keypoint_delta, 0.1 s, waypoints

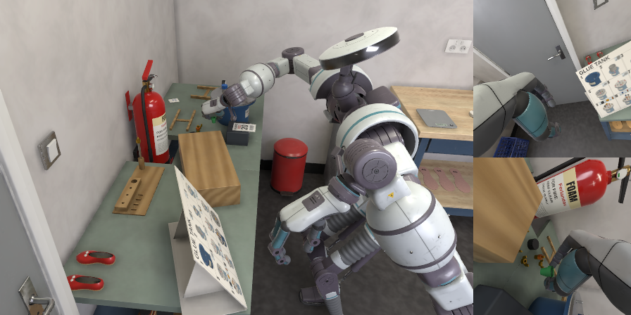R -93 884 1667, 5 77 63, -100 0 8, 13, tips 21 35 153, 23 79 155, 9 56 79. L 148 623 568, 0 100 0, 95 0 32, 40, tips 21 -27 153, 30 -88 155, 6 -88 154. Base. Camera 1006, 2 56 83, 100 -3 0

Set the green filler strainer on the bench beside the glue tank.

R500547537484488516509488513t501508498i501493498m500500500 L499499499505500503497501499t500500500i500500500 B500500500
